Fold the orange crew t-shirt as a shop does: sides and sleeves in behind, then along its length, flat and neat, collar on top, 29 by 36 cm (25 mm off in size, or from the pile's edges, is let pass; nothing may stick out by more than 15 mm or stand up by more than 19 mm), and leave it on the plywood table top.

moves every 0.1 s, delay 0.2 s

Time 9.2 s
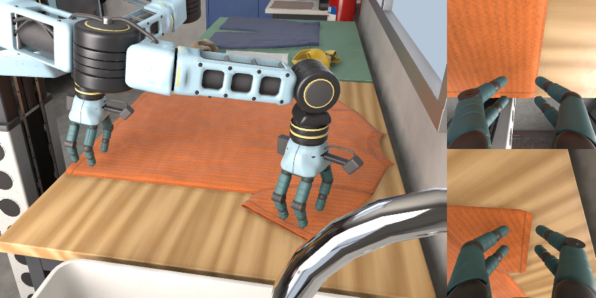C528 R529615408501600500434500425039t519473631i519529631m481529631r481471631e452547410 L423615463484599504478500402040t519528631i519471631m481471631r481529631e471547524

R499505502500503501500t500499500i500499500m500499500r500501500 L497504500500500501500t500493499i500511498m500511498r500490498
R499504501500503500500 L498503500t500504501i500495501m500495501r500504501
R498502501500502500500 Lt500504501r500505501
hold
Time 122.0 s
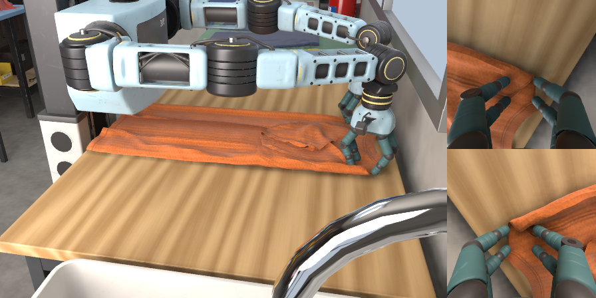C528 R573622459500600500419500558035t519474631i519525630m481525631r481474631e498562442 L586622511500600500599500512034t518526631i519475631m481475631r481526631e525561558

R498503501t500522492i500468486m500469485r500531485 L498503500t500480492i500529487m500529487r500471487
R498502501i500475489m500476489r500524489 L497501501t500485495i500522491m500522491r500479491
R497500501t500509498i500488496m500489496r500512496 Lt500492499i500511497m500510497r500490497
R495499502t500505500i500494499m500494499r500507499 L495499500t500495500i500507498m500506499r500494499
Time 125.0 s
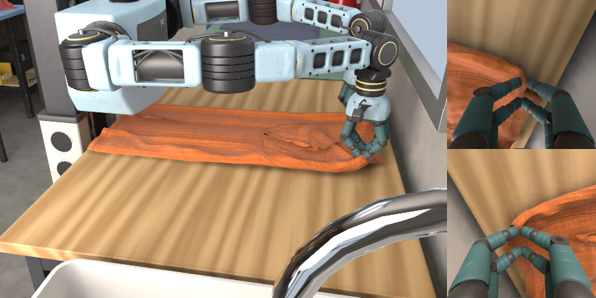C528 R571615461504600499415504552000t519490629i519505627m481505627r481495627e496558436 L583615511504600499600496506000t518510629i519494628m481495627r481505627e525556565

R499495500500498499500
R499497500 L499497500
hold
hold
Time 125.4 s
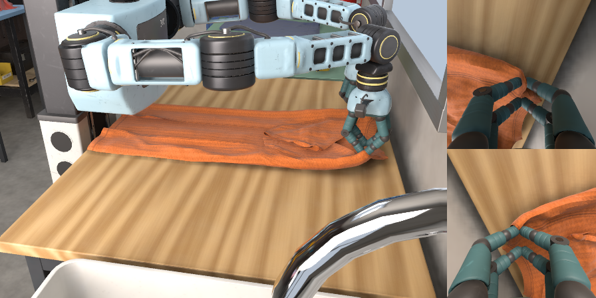C528 R572613461505600499413505549000t519490629i519505627m481505627r481495627e496557435 L584612511505600499600495504000t518510629i519494628m481495627r481505627e525555565

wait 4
R499497499499500499500 L499497501500501499500
R499495498499499498500 L500494502500502498500
R499492497499498498500 L500492503500502497500
R499490497499497497500 L500490503500503497500
R499488496499496497500 L501489504500503497500
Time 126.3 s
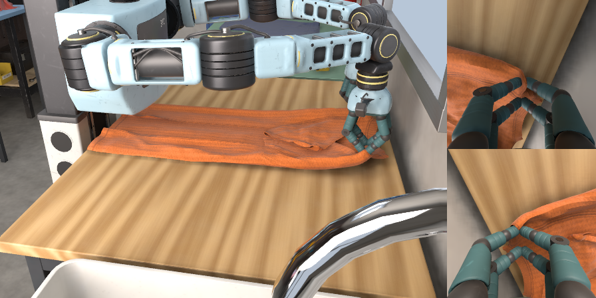C528 R572612460506600498413506549000t519490629i519505627m481505627r481495627e496557435 L584612511506600499600494503000t518510629i519494628m481495627r481505627e525555566

R499488496499496497500m500473480 L501488504500503497500
R500487495499496497500 L502487505500504496500
R500487496499495496500 L502486505500504496500
R500486496499495496500 L502486505499504496500
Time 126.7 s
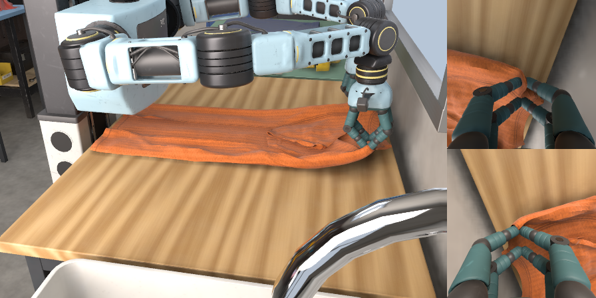C528 R572608459510600497411510545000t519490629i519505627m481505627r481495627e495554432 L585608513510600498600490499000t518510629i519494627m481495627r481505627e525552569

R500486495498496496500 L501487504499504496500
R500487495498496496500 L501487504500504496500
R500487495499496496500 L502487504500504496500
R500488496499496497500 L502488504500503496500
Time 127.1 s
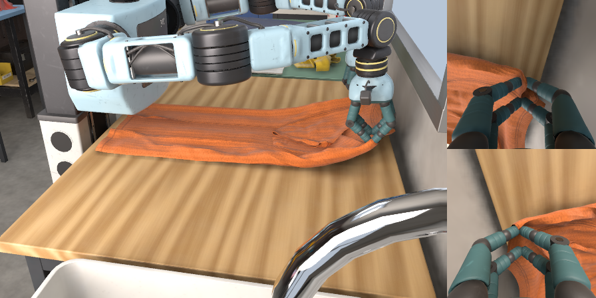C528 R573604457514599497410514540000t519490629i519505627m481505627r481495627e494552430 L586604514514599497599486495000t518510629i519494627m481495627r481505627e525550571

R499489496499496497500 L501489504500503497500e498493503
R499490497 L501490504500503497500
R499491497499498498500 L501491503
L500494502
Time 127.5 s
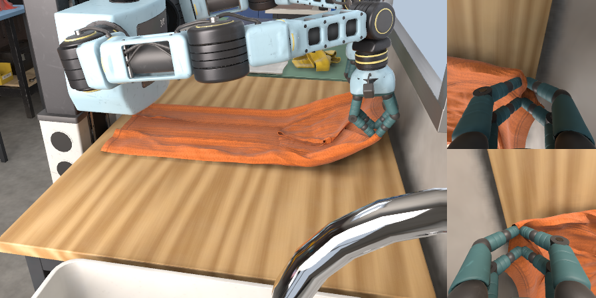C528 R573599456518598496408519535000t519490629i519505627m481505627r481495627e492550428 L587599515519598496598481490000t518510629i519494627m481495627r481505627e524547574

R499497499500499499500 L499497501500501499500
hold
hold
hold
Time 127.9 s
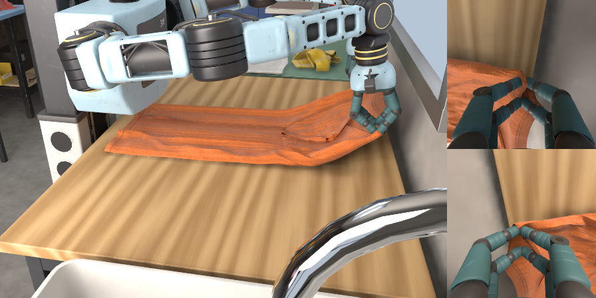C528 R573597455520598496408520534000t519490629i519505627m481505627r481495627e492550427 L588597516520598496597480489000t518510629i519494627m481495627r481505627e524547575

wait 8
R497497500499498498500 L497496501500500498500
R495493500498497496500 L494493501499501496500
R493490501498497494500 L492490502499502494500
R491488501498497493500 L490488503499502493500
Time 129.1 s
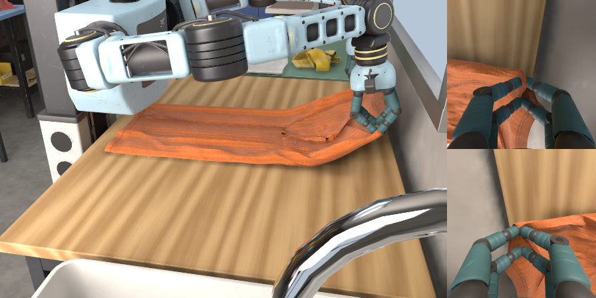C528 R573597455521598495408522532000t519490629i519505627m481505627r481495627e491549426 L587597516521598495597478488000t518510629i519494627m481495627r481505627e524546576

R490487502498497492500 L490487503499502492500
R489486502497497492500 L489486502499502491500
R487487502497498491500 L487487502499503491500
R486487503497498490500 L486486503499503490500
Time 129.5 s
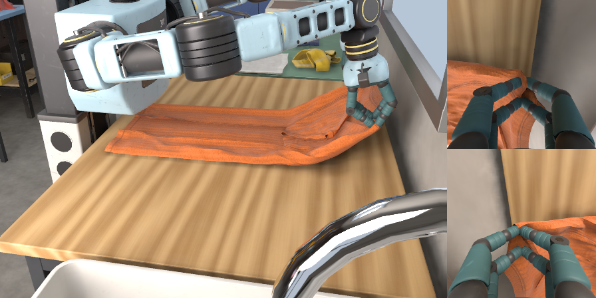C528 R571594455529596494409529528000t519490629i519505627m481505627r481495627e488547422 L585593516529596493595471487000t518510629i519494627m481495627r481505627e523544581

R485487503497498490500 L485488504499503490500
R484488503497498490500 L485488503499502490500
R484489503497498491500 L484490503499502490500
R484491503497498491500 L484491503499502490500
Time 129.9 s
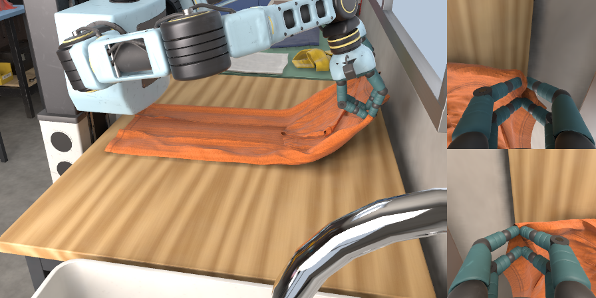C528 R566589456541591490413542524000t519490629i519505627m481505627r481495627e482545415 L580589517541591491589458484000t518510629i519494627m481495627r481505627e520540590

R485492503497498491500 L485492503499502491500
R485493503498498492500e489495490 L486492503499502491500
R487494503498498493500 L487494503500501492500
R489495502498499494500 L488495502500501494500
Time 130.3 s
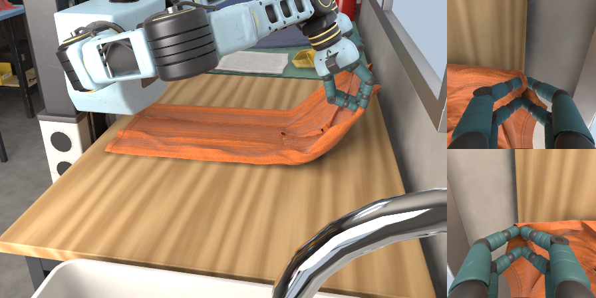C528 R562586457550586488417552521000t519490629i519505627m481505627r481495627e479544411 L576586518550586488584448483000t518510629i519494627m481495627r481505627e518539595

R492497501 L492497501500501496500
hold
hold
hold
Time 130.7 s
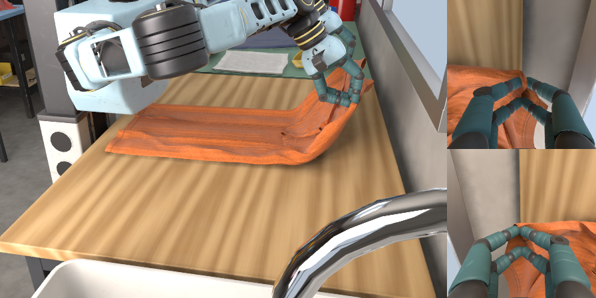C528 R558584458557581487421559518000t519490629i519504627m481505627r481495627e475542409 L572584519557581487579441482000t518510629i519494627m481495627r481505627e516538599

hold
hold
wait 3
B497500500
B487500500
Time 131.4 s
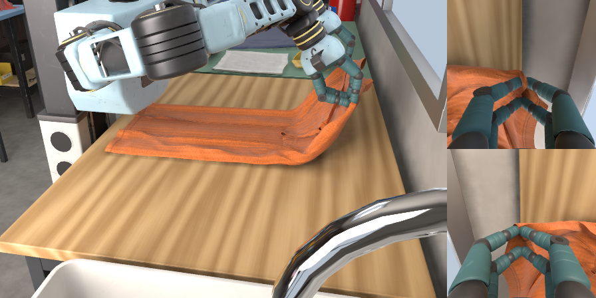C528 R558584458557581487421559518000t519490629i519504627m481505627r481495627e475542409 L572584519557581487579441482000t519510629i519494627m481495627r481505627e516538599

B472500500
B459500500
B449500500
B443500500
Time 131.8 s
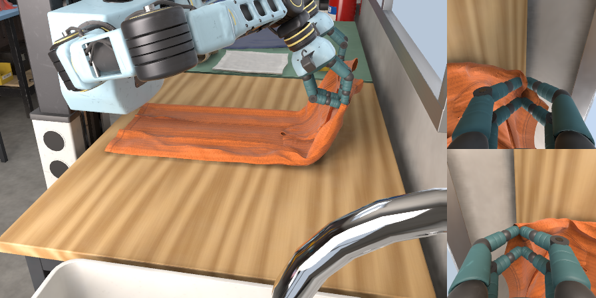C528 R548584460557581487421558518000t519490629i519504627m481505627r481495627e465542411 L562584521557581487579441482000t519510629i519494627m481495627r481505627e505538602

B441500500
B443500499
B449500499
B458500500
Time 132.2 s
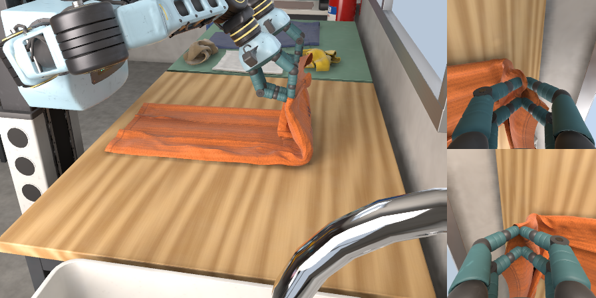C528 R522584466557581487421559518000t519490629i519504627m481505627r481495627e440542417 L537584527558581487579441482000t519510629i519494627m481495627r481505627e481538607

B470500500
B484500500
L502501500
hold
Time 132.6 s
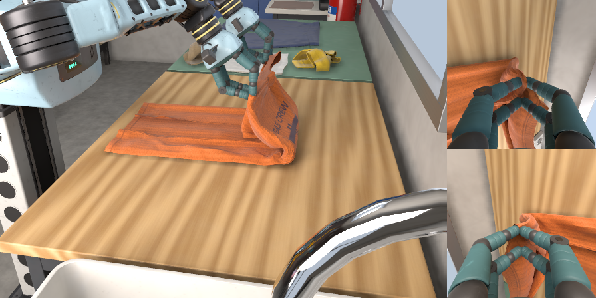C528 R508583469557581487421559518000t519490629i519504627m481505627r481495627e426542420 L522583530558581487578441482000t519510629i519494627m481495627r481505627e467538610

hold
hold
hold
R497498501
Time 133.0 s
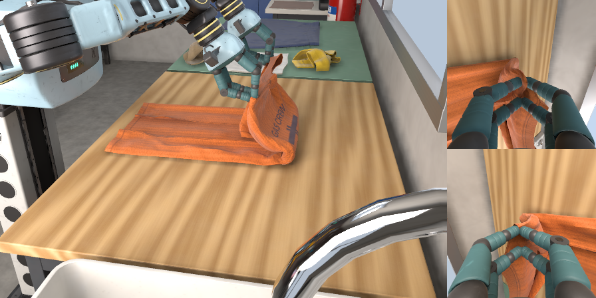C528 R510584469557581487421558518000t519490629i519504627m481505627r481495627e426542420 L524584530557581487579441482000t519510629i519494627m481495627r481505627e467538610

hold
hold
hold
R498499500
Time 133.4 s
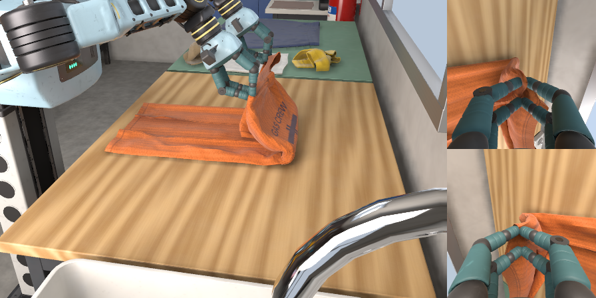C528 R509584469557581487421559518000t519490629i519504627m481505627r481495627e426542420 L523584530557581487579441482000t519510629i519494627m481495627r481505627e467538610

hold
hold
hold
hold
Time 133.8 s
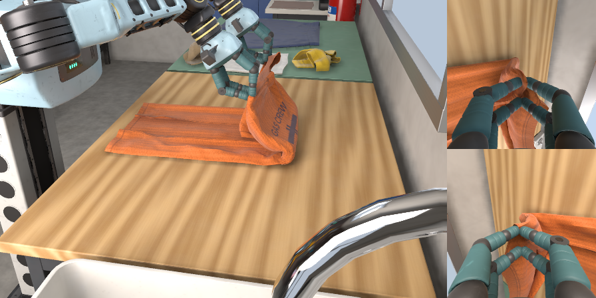C528 R509584469557581487421559518000t519490629i519504627m481505627r481495627e426542420 L523584530557581487579441482000t519511629i519494627m481495627r481505627e467538610

B499500500
B490500500
B476500500
B463500500
B452500500
B444500500
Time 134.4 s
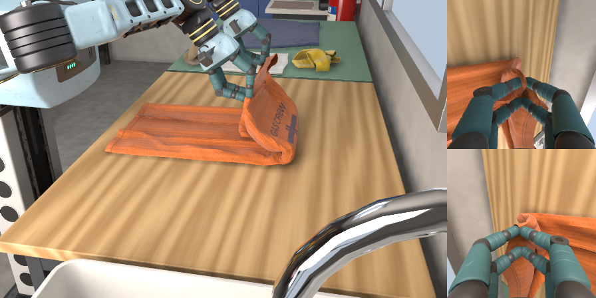C528 R504585470556581487421558518000t519490629i519505627m481505627r481495627e417542422 L518585531557581487579442482000t518511629i519494627m481495627r481505627e458538612

B441500500
B443500500
B448500500
B457500500
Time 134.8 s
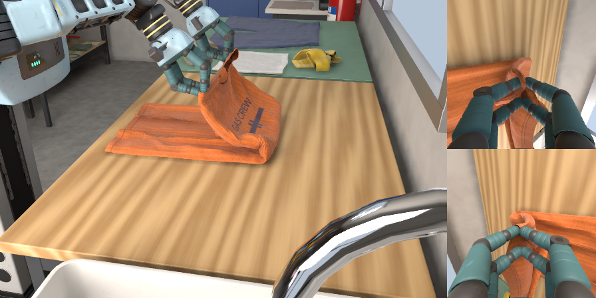C528 R478583476557581487421559518000t519490629i519504627m481505627r481495627e393542427 L492583537558581487579441482000t518511629i519494627m481495627r481505627e433538618

B468500500
B482500500
hold
hold
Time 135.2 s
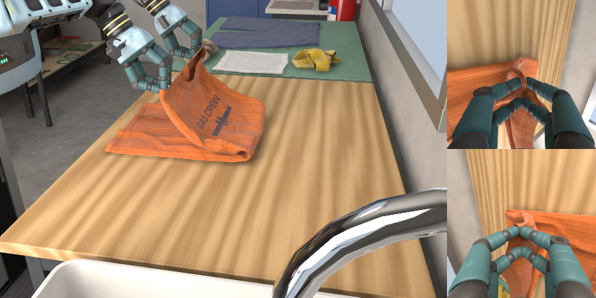C528 R461583480557581487421559518000t519490629i519504627m481505627r481495627e378542431 L475583541558581487579441482000t518511629i519494627m481495627r481505627e419538621

hold
hold
hold
hold
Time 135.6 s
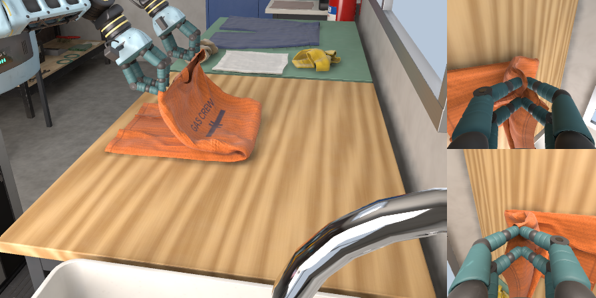C528 R462584480557581487421558518000t519490629i519504627m481505627r481495627e379542431 L477584541557581487579441482000t519511629i519494627m481495627r481505627e419538621

hold
L500500500
hold
hold
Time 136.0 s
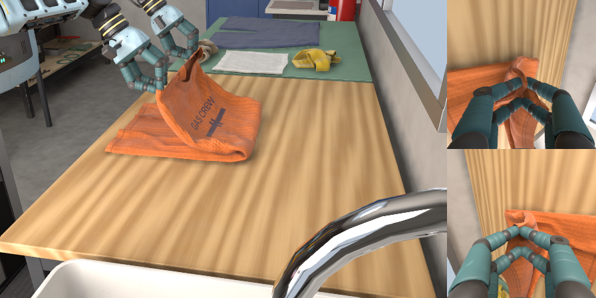C528 R461584480557581487421559518000t519490629i519504627m481505627r481495627e378542431 L476584541557581487579441482000t518511629i519494627m481495627r481505627e419538621

hold
hold
hold
hold
